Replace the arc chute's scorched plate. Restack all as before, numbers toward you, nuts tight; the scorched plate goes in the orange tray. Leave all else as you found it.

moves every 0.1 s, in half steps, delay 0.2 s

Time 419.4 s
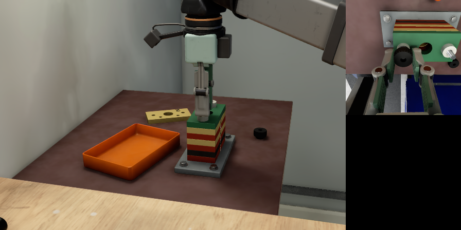C521 R511569438500600500515500599025e527518420

R497500495499348502500
R498500493499348502500
R498500493500348500500
R499500492498348499500
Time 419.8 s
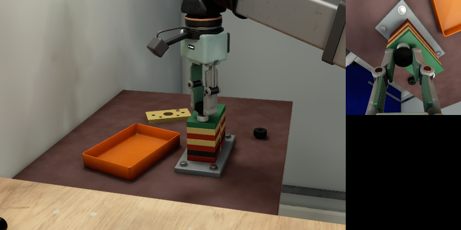C521 R511569439500600501437500577025e527518420

R499500492498348499500
R501500490498348499500
R501500490497348500500
R503500490498350499500
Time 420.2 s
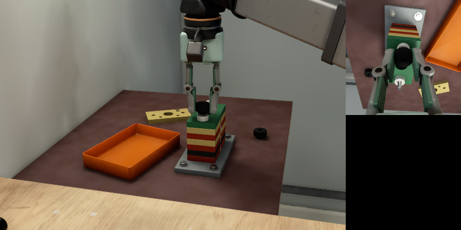C521 R510569439500600501400500505025e527517420

R503500490498350499500
R503500490498350499500
R502500494498348499500
R502500494498348499500
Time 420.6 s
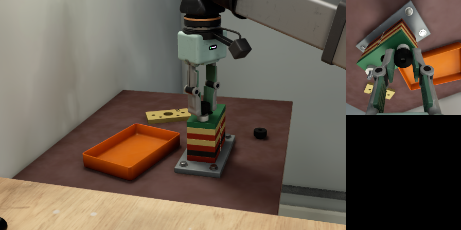C521 R510569438500600501429500429024e527518419

R502500494498348499500
R502500494500348497500
R502500494500348497500
R502500494500348497500
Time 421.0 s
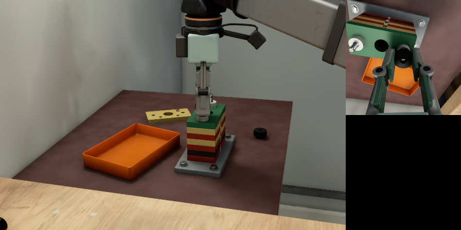C521 R510569438499600500505501400024e527518419

R502500494500350497500
R502500494498350499500
R502500494500350500500
R502500494500348500500
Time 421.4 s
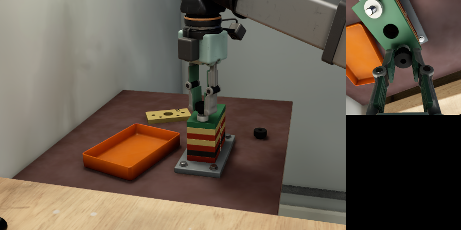C521 R510569438500600500578500437024e527517420

R502500494500350500500
R502500494500364500500
R502500494498384499510
R502500494498422499500
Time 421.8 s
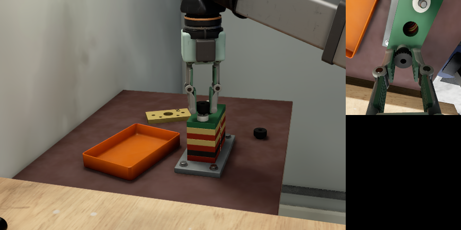C521 R510569438500600500599500515024e527517420

hold
R501500496500482500500
R500500500500500500500
R499500502500528500500
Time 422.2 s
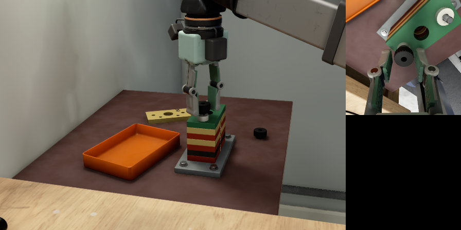C521 R511569437500600500585500553034e527518419

R500500500500562500500
R500500500500598500500
R500500500500624500500
R500500500500640500500
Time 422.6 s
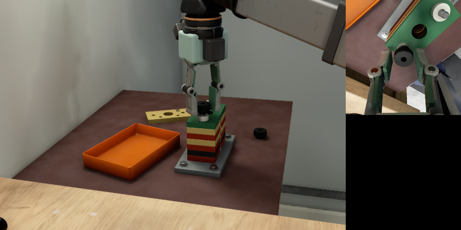C521 R511569437500600500593500537034e527517419

R500500500500646500500
R500500500500650500500
R500500500500650500500
R500500500500650500500
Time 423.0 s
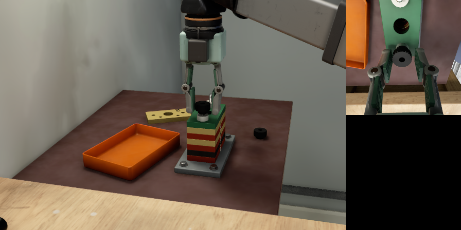C521 R511569437500600500593500462034e527518419

R500500500500650500500
R500500500500650500500
R500500500500648500500
R500500500500648500500
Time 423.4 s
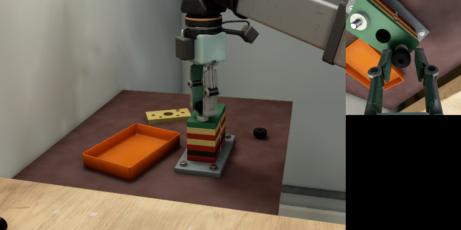C521 R511569437500600500534500406034e527518419

R500500500500650500500
R500500500500650500500
R500500500500650500500
R500500500500650500500
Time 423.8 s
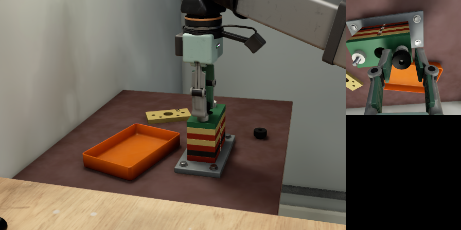C521 R511569437500600500453500412034e527518419

R500500500500650500500
R500500500499648502500
R500500500499648502500
R500500500500648500500
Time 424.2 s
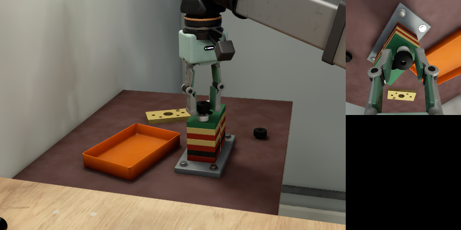C521 R511569437500600500403500476034e527517419

R500500500500650500500
R500500500500650500500
R500500500500650500500
R500500500500650500500
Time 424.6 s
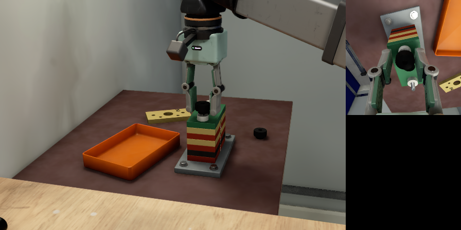C521 R511569437500600500417500556034e527517419

R500500500500650500500
R500500500500650500500
R500500500500646500500
R500500500500634500500
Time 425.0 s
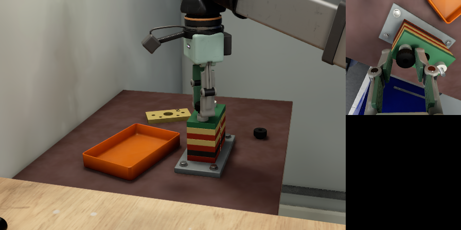C521 R511569437500600500486500599034e527517419

R500500500500614500500
R500500500500576500500
hold
hold
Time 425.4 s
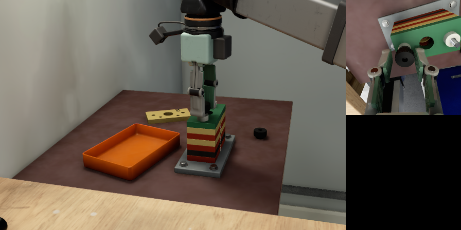C521 R511569437500600500555500584034e527517419

R500500500500504500485
hold
hold
hold
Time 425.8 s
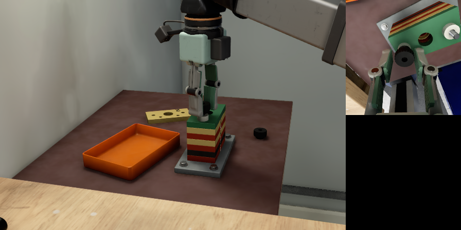C521 R511569438500600500564500577027e527517419

hold
hold
R498500499500470500500
R498500499500436500500
R498500499500398500500
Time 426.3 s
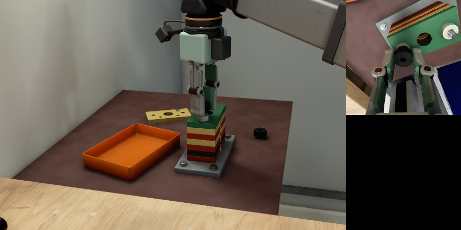C521 R511569438500600500564500577025e527517419

R497500497500372500500
R497500497499358502500
R497500497499352502500
R498500496497350500500
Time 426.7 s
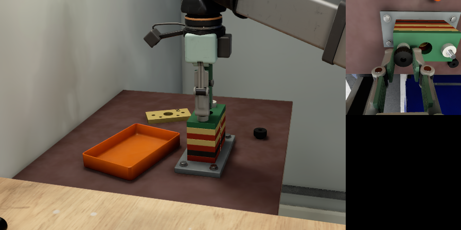C521 R511569438500600501514499599025e527517419

R497498495498348499500
R498498493498348499500
R498498493497348500500
R499498492497350500500
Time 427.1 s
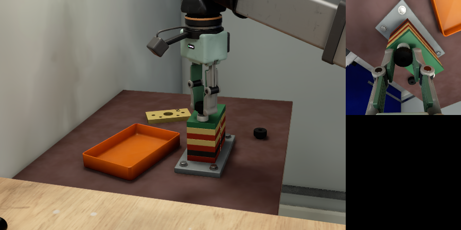C521 R511569438500600501445500584025e527517420

R499498492497350500500
R501498490497348500500
R501498490498348499500
R502498491498348499500
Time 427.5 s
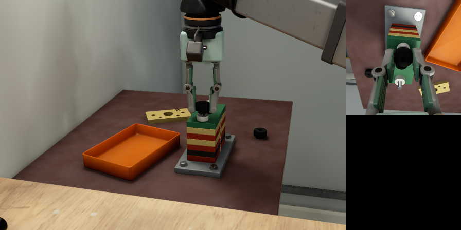C521 R510569439500600501400500505025e527517420

R503498490498348499500
R505498491498348499500
R505498491498350499500
R505496491497350497500
